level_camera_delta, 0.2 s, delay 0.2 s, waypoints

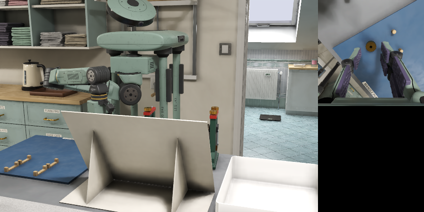R -238 430 1374, 0 100 0, -72 0 -69, 40. Base. Camera 1358, 0 22 98, 100 1 0

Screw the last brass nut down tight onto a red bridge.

R499506502500496500500 B500500500
